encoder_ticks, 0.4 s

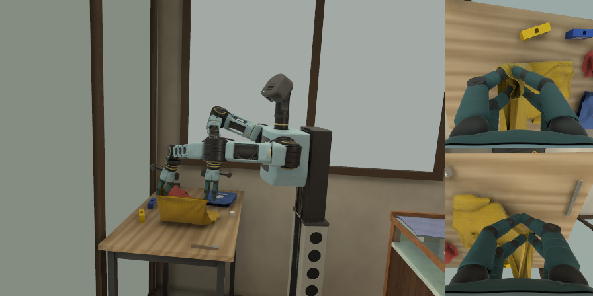R joints 114 21 -117 120 98 -65 11, 353 -39 970, 5 -1 -100, 15 99 -1, 0, tips 19 -2 131, 19 7 133, -19 20 132, -19 6 127. L joints 93 3 -104 65 -90 60 -33, 578 -73 971, 27 -23 -94, -15 -97 19, 0, tips 19 -3 129, 19 -18 132, -19 -8 132, -19 7 128. Torso joints 738. Base. Camera 392 1498 1450, -5 -99 -16, -100 5 4
3342,2288,712,3419,3163,1312,2178,0,19,-2,131,19,7,133,-19,20,132,-19,6,127,3103,2087,869,2792,1022,2728,1670,0,19,-3,129,19,-18,132,-19,-8,132,-19,7,128,738,0,0,2048

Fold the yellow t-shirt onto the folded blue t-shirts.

3271,2165,696,3312,3125,1352,2214,0,19,25,113,19,-31,102,-19,-21,107,-19,33,104,3057,2158,853,2810,1019,2690,1619,0,19,-24,114,19,23,106,-19,29,104,-19,-21,108,737,0,0,2048
